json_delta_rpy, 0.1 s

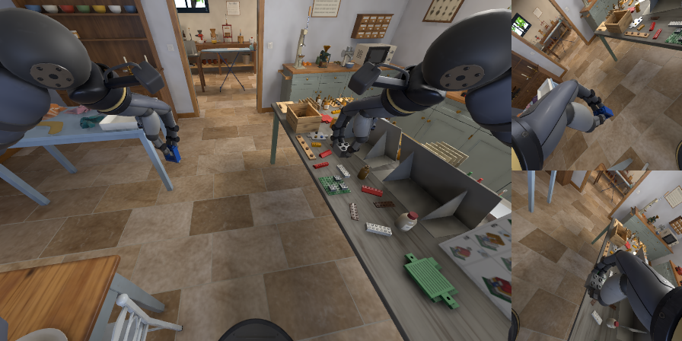R 454 -202 482, 0 0 -100, 99 14 0, 25, tips 14 28 124, 23 68 125, 7 69 125, -10 43 56, -22 41 51. L 458 205 483, 1 0 -100, -99 14 -1, 10, tips 15 -33 124, 24 -57 126, 7 -59 125, -10 -43 56, -22 -42 51. Base. Head 0 43. Camera 127 2 710, 73 0 -68, 0 -100 0

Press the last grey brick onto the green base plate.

{"right": {"grip": 0.11}, "left": {"grip": 0.00}, "base": {"forward": 17.4, "left": -0.1, "turn_left": -1.1}}
